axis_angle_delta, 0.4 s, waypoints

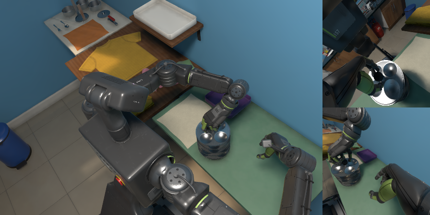R 383 -293 226, -22 46 -86, 90 43 0, 23, tips 15 20 124, 15 74 126, 6 43 74, -10 40 66, -21 39 59. L 371 -71 183, 1 2 -100, 93 -36 0, 35, tips 15 -22 124, 23 -72 126, 5 -71 125, -10 -43 57, -22 -41 52. Base. Camera -121 -529 1182, 33 55 -77, 72 -67 -18

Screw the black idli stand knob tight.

right position: 0.0 0.1 0.0; rotation: -0.91 0.33 0.25 0.1; gripper: 2.3; thumb: 0.0 0.0 0.0; index: 0.0 0.0 0.0; middle: 0.0 0.0 -0.1; ring: 0.0 0.0 0.0; little: 0.0 0.1 -0.1
left position: -0.1 0.3 -0.1; rotation: 0.00 0.00 1.00 51.5; gripper: 4.1; thumb: 0.0 0.3 0.0; index: 0.0 -0.3 0.0; middle: 0.1 -0.5 0.0; ring: 0.0 0.2 0.5; little: 0.0 0.1 0.6
base: 0.0 0.0 0.0
